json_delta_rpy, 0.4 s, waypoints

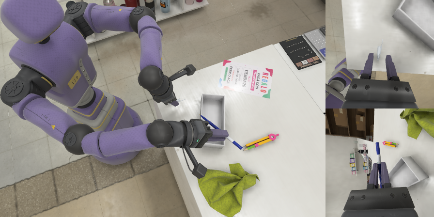R 637 -41 117, 80 45 -40, -17 -47 -87, 7. L 458 45 37, 24 24 -94, 70 -72 0, 28. Camera 589 -245 693, -21 34 -92, 91 42 -5

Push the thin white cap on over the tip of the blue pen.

{"right": {"position": {"x": -0.2, "y": 0.3, "z": -0.1}, "grip": 0.00}, "left": {"position": {"x": -1.0, "y": 1.4, "z": -22.4}, "rotation": {"roll": 0.1, "pitch": 0.2, "yaw": 1.4}}}
